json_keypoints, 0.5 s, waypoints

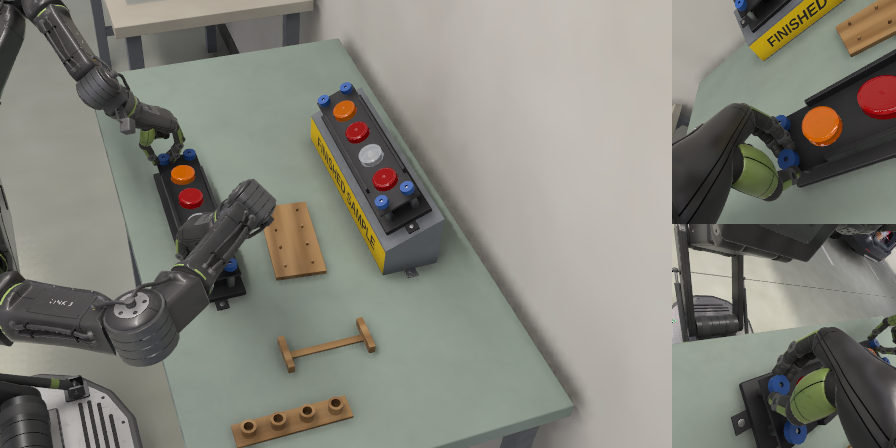R 412 -164 73, 0 -1 -100, -67 74 -1, 17, tips 15 30 124, 24 61 124, 6 62 124, -10 41 58, -21 40 53. L 414 165 72, 0 0 -100, -99 -15 0, 16, tips 16 -32 124, 23 -63 125, 6 -63 125, -10 -41 58, -21 -40 53. Base. Camera 211 -1257 1261, 28 66 -70, 94 -35 5
{"right": {"points": [411.5, -162.6, 193.1, 424.2, -177.9, 73.3, 399.5, -150.8, 72.9], "thumb": [14.6, 29.7, 124.0], "index": [23.8, 60.6, 124.3], "middle": [6.2, 62.1, 123.8], "ring": [-9.5, 40.7, 57.6], "little": [-21.2, 39.6, 52.7]}, "left": {"points": [414.8, 165.7, 191.8, 396.5, 162.7, 71.8, 432.4, 168.0, 71.7], "thumb": [16.4, -31.6, 123.7], "index": [23.3, -62.7, 124.5], "middle": [5.5, -63.2, 124.5], "ring": [-9.6, -40.5, 58.2], "little": [-21.3, -40.1, 52.8]}, "base": [0.0, 0.0, 0.000]}

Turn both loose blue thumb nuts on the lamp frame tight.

{"right": {"points": [412.3, -162.4, 193.2, 409.1, -174.5, 73.3, 414.0, -153.3, 73.1], "thumb": [18.6, 56.7, 114.0], "index": [22.1, 51.3, 121.1], "middle": [5.7, 52.5, 120.1], "ring": [-10.5, 41.7, 56.6], "little": [-21.2, 40.6, 51.7]}, "left": {"points": [414.4, 166.5, 192.9, 406.3, 173.4, 72.9, 422.3, 159.2, 72.9], "thumb": [18.0, -56.4, 113.6], "index": [21.6, -51.0, 120.5], "middle": [5.1, -51.1, 119.4], "ring": [-10.5, -42.0, 56.2], "little": [-21.2, -40.8, 51.8]}, "base": [0.1, -0.1, 0.000]}
